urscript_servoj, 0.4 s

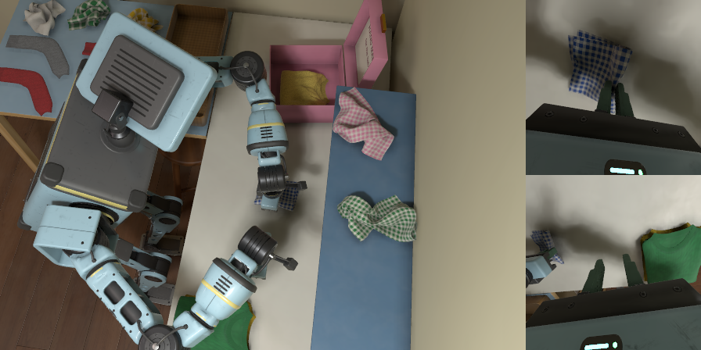R joints 121 46 -77 105 97 -98 60, 500 -207 974, 0 11 -99, 0 -99 -11, 34. L joints 127 11 -109 89 95 -78 73, 507 32 837, 2 10 -99, -6 -99 -10, 9. Torso joints 368. Base. Camera 578 -639 2399, -7 43 -90, 99 13 -1
servoj([2.1099, 0.8072, -1.3463, 1.8333, 1.7015, -1.7017, 1.0456]) # right
rq_move(177) # right
servoj([2.2197, 0.1958, -1.9005, 1.5618, 1.6570, -1.3635, 1.2758]) # left
rq_move(235) # left
set_torso([0.368])
set_base([0.000, 0.000, 0.0000])

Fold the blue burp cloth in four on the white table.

servoj([2.1340, 0.8094, -1.3704, 1.8328, 1.7139, -1.6903, 1.0444]) # right
servoj([2.2956, 0.2777, -1.8622, 1.6222, 1.7246, -1.3973, 1.2554]) # left
rq_move(242) # left
set_torso([0.366])
set_base([0.000, 0.000, -0.0001])
